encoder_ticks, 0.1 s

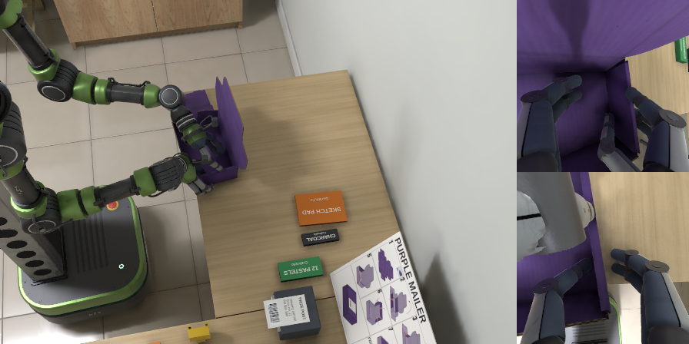R joints -5 -9 106 37 -70 79, 513 -136 812, 51 -6 -86, -1 -100 7, 27, tips 0 -24 145, 12 19 146, -12 19 146. L joints -21 5 87 64 -54 75, 566 -84 842, 51 -41 -76, -14 -91 39, 63, tips 0 42 145, 12 -38 147, -12 -39 147. Torso joints 637. Base. Camera 433 -985 2434, 13 46 -88, 97 -24 2
1993,1948,3253,2464,1257,2943,27,0,-24,145,12,19,146,-12,19,146,1807,2106,3037,2780,1434,2896,63,0,42,145,12,-38,147,-12,-39,147,637,0,0,2048

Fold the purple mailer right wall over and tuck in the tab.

1998,1955,3254,2469,1240,2948,26,0,-22,146,12,21,146,-12,21,147,1792,2115,3002,2720,1444,2915,48,0,13,141,12,-38,147,-12,-39,146,635,0,0,2048
